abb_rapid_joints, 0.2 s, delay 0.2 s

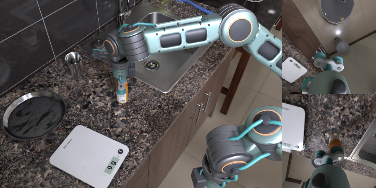R joints 130 16 10 57 51 -64 134, 652 -413 1058, 1 -3 -100, -14 -99 3, 0. L joints 145 -3 53 90 49 -55 5, 489 -10 1098, 0 0 -100, 0 100 0, 40. Torso joints 622. Camera 682 198 1699, -10 -66 -75, -99 15 0
T_ROB_R: MoveAbsJ [130.0,15.8,10.5,56.7,51.5,-64.4,133.9], vmax, fine, tool0;
T_ROB_R: g_MoveTo 0.0;
T_ROB_L: MoveAbsJ [145.5,-3.2,53.2,89.9,48.7,-55.4,5.4], vmax, fine, tool0;
T_ROB_L: g_MoveTo 40.0;
Set_torso [621.5];

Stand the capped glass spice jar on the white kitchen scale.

T_ROB_R: MoveAbsJ [130.1,9.4,10.3,58.4,38.4,-67.0,113.5], vmax, fine, tool0;
T_ROB_L: MoveAbsJ [145.5,-3.1,53.2,90.0,48.7,-55.4,5.5], vmax, fine, tool0;
